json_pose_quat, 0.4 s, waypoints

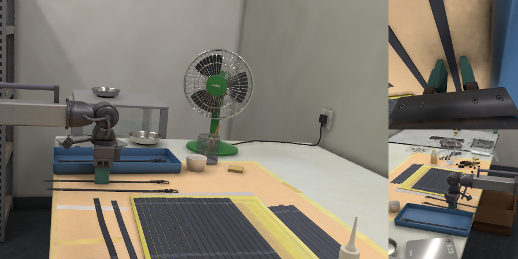R 831 49 762, 0 0 -100, 7 100 0, 26. Camera 709 -1114 1171, 31 93 -21, 95 -29 10
{"arm": {"position": [0.831, 0.049, 0.762], "rotation": [0.001, 0.035, 0.999, 0.000], "gripper": 0.026}}

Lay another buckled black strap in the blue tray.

{"arm": {"rotation": [0.002, 0.032, 0.999, 0.000], "gripper": 0.021}}
